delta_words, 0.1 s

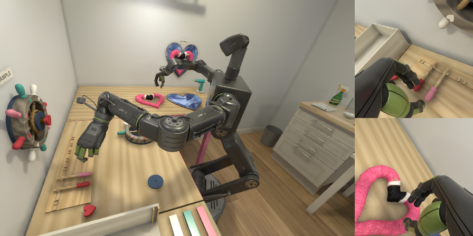R -76 461 1210, 1 100 0, -77 0 64, 28, tips 15 26 124, 23 69 125, 7 69 125, -10 41 66, -21 39 60. L -282 491 452, -17 98 3, 15 0 99, 28, tips 15 -25 125, 24 -68 126, 7 -68 125, -10 -40 66, -21 -39 60. Base. Camera 609, 8 52 85, 99 -15 0

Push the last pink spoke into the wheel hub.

R right 0t499499501i500500500m500501499l499500499 L left 2 down 26 near 12 ccw 16 open 1t500500500i500500500m500499500r500500500l500500500 B500500500
